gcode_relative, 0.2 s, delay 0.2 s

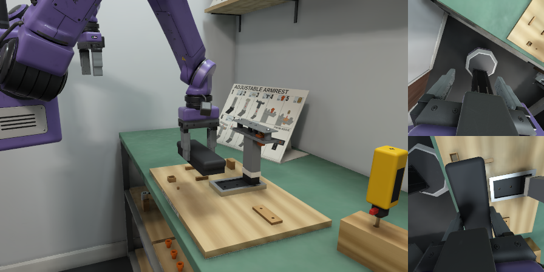R 420 -304 141, 1 0 -100, 95 -30 1, 59. L 319 139 339, 0 0 -100, 0 -100 0, 94. Base. Camera -57 -896 380, 62 74 -24, 77 -64 0

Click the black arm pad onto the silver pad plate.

T1 G91 G1 X40.3 Y-7.2 Z27.1 A0.0 B0.0 C0.0 S49.1
